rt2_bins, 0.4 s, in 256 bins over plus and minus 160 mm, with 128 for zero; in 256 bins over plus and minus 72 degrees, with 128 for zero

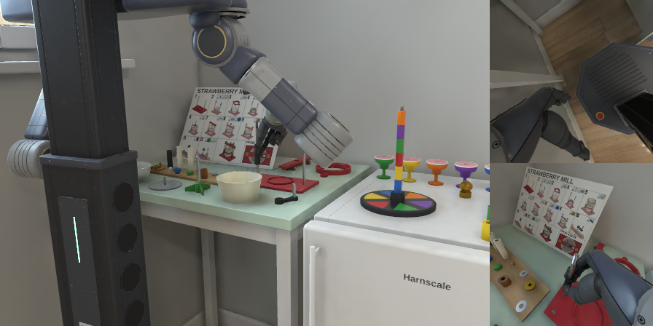R 422 -140 952, -3 45 -89, 99 12 3, 9, tips 14 35 124, 24 59 126, 6 59 125, -10 43 55, -22 42 51. L 86 194 578, -67 -6 -74, -74 -6 67, 96, tips 15 12 123, 21 -106 124, 4 -106 125, -13 -107 122, -28 -104 102. Base. Camera -786 -679 1218, 88 43 -23, 43 -90 -3

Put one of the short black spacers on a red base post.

0 128 128 97 128 128 128 255 129 128 128 128 128 128 128 128 128 128 128 128 128 128 128 128 128 128 128 128 128 0 128 128 128 128 128 128 128 128 128 128 128 128 128 128 128 128 128 128
